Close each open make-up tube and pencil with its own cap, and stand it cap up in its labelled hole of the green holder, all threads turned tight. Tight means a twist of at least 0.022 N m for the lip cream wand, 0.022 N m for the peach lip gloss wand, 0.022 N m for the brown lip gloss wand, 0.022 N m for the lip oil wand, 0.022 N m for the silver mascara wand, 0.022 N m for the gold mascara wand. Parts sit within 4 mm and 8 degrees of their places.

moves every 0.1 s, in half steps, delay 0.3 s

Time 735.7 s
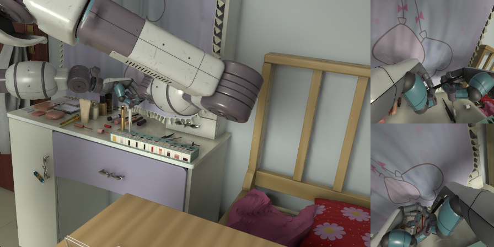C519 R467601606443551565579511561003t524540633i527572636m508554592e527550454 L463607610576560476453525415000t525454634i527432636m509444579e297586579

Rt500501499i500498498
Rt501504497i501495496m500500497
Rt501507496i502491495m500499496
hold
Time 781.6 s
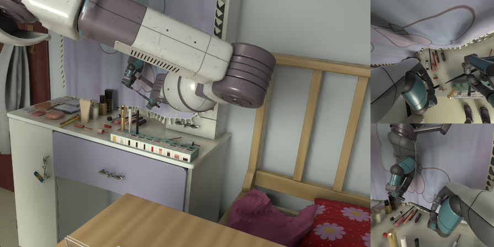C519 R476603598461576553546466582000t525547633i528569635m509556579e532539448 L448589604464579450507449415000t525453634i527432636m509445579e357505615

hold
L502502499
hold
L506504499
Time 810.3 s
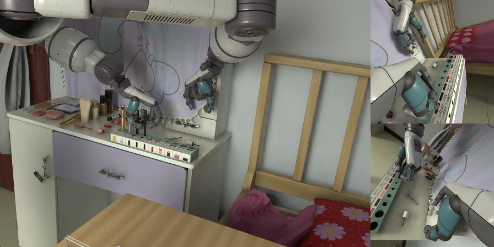C519 R520601593519598502431512572043t521514650i521602651m509554593e535505471 L470623581510598486404506472009t525463633i528422635m509445583e336532615

Lm500501504
hold
hold
L500492500503500501500m500500501
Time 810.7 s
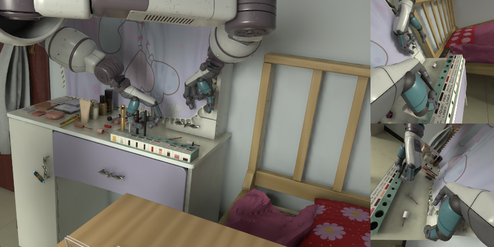C519 R520601593519598502431512572043t521514650i521602651m509554593e535505471 L470623581510598486404506472007t524461633i526422635m509445591e336532615

L500484500505500502500
L499472498510500502500
L498464496512500503500
L501456497515500504500
L501456497518500505500
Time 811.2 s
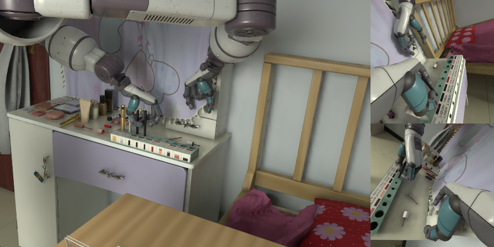C519 R520601593519598502431512572043t521514650i521602651m509554593e535505471 L470621581510599488404506472007t524461633i526422635m509446593e337531615

L501466497513500505500
L499478498508500503500e511478504
hold
L500496500503500501500
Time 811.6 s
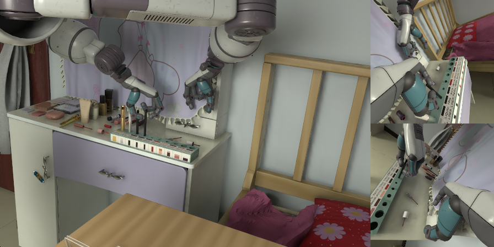C519 R520601593519598502431512572043t521514650i521602651m509554593e535505471 L470613580507600499404506472007t524461633i526422635m509446593e338527616

hold
hold
hold
Lt500497500i500503500
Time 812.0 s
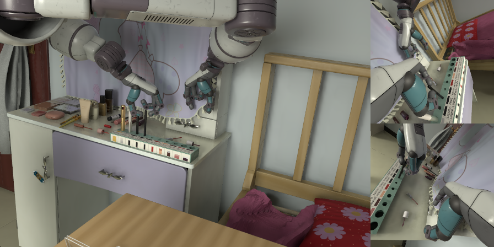C519 R520601593519598502431512572043t521514650i521602651m509554593e535505471 L470611581506600501404506473007t524461633i526422635m509446593e340524616

Lt500496500i501505500
Lt500496500
Lt500497500i501505500
Lt500497500i500505500
Li500505500
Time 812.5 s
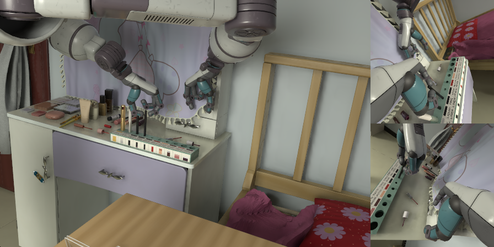C519 R520601593519598502431512572043t521514650i521602651m509554593e535505471 L470611581506600502404506473002t524458633i527426635m509446593e340524616

Lt500497500i500505500
L500506500t500494497i501506497m500500498
L500512500t502486492i503513491m500501496
L500516500t503480488i504518487
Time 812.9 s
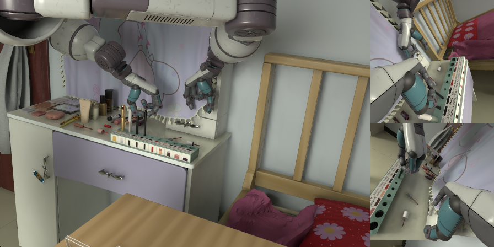C519 R520601593519598502431512572043t521514650i521602651m509554593e535505471 L470611581506600502404506473000t524456633i527430636m509446593e340524616

L500518500m500500496
L500518500t503480490i503519489m500500496
L500518500m500500496
L498518501m500500496
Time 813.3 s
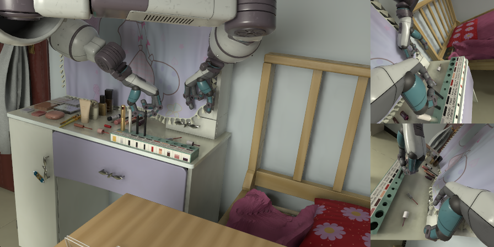C519 R520601593519598502431512572043t521514650i521602651m509554593e535505471 L470611581506600502404506473000t524455632i528432634m509447589e340525616

L498520501
Lm500500496
L498522501
Lm500500497
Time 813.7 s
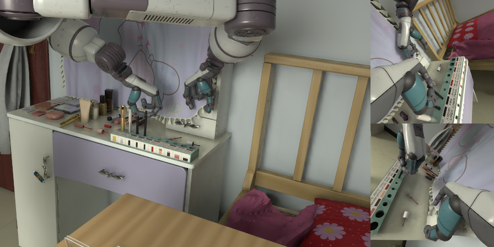C519 R520601593519598502431512572043t521514650i521602651m509554593e535505471 L471612581506600502404507473000t523454632i528431634m509446584e340525616

Lm500499498
hold
hold
L496520502m500499499
hold
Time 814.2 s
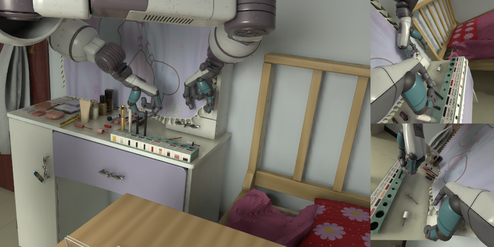C519 R520601593519598502431512572043t521514650i521602651m509554593e535505471 L471612580506600502404507473000t523454632i528431634m509446580e340525616

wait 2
L501504502t502490496i502510495
L498506501t500500499i500501500
Lt500501500i500499500
hold
Lt500501500i499499500
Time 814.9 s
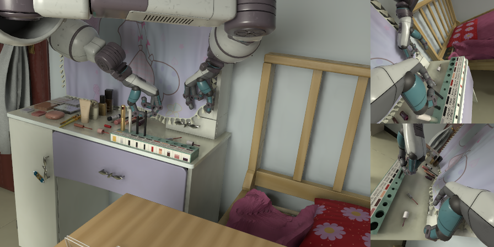C519 R520601593519598502431512572043t521514650i521602651m509554593e535505471 L470611581506600502404506473000t523454632i528432635m509444579e340525616

Lt500502500i499499500
Lt500505501i499495500
Lt501505501i500495500
Li500495500m500501502
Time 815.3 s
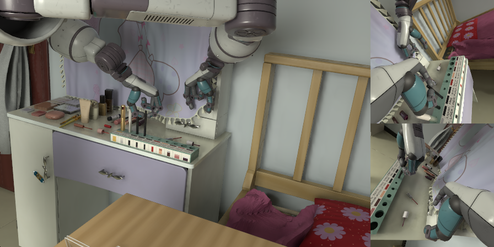C519 R520601593519598502431512572043t521514650i521602651m509554593e535505471 L470612581506600502404506473000t523456632i528430635m509444579e340525616

Lt501501500m500501507
Lt500499500m500502509
R493500499 L500496500t500501500i499497500m500501509
R481500497 L497488499t500505501i498493501m500500507
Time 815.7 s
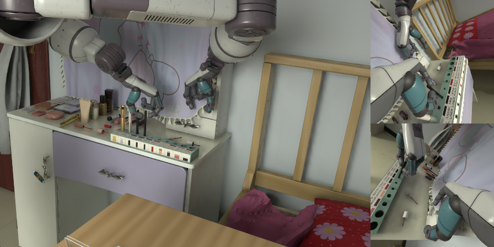C519 R521601593519598502431512572043t521514650i521602651m509554593e535505470 L470612581506600502404506473006t524461633i527425635m509445580e340526616

R458500499 L483472501499494498500
R432500500 L461456500497484499500m500499503
R408502504e496482519 L436448504495474498500t500502500i500499500e440484507
R399504510e492480532 L416448509495466498500e425486505
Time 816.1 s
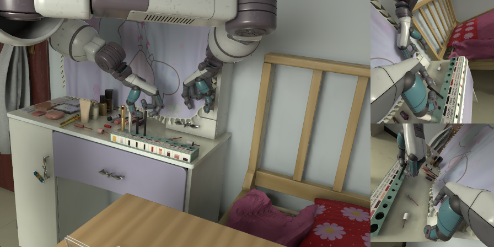C519 R518601593519598502431512572043t521514650i521602651m509554593e535505470 L470611581506600502404506472010t524463633i526420635m509446591e340525616

R400510520e488486547 L407456522495460498500e415492501
R403516532e484494557 L408468534493456499500e416498498
R411520542e478500569 L416476548491454500500e421498495
R418526552e472506576 L426484561491454500500e427496493
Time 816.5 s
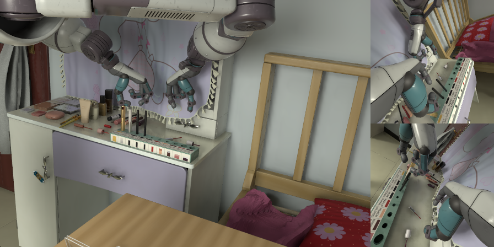C519 R501602594520598502431512572043t521514650i521602651m509554593e534502474 L457600582508600500411507454014t524466633i526417636m509446593e328522617

R425530562e467512583 L435488575492456501500e435494492
R429534573e461520590 L440494588494456501500e444494492
R437542580e455530592 L449500597494456501500e454494494
R447550587e448540591 L461504600494458501500e467496495
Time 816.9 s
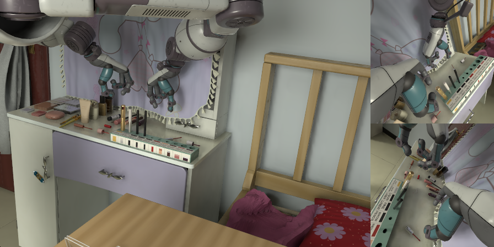C519 R485605601520598502431513572043t521514650i521602651m509554593e530501487 L442596590509600497427505432014t524466633i526417636m509446593e312522616

R459556580e448544580 L474504588494468501500e481496496
R472556565 L485506564496478502500
R485548540 L492506536498488501500
R496530519 L498502514500494500500
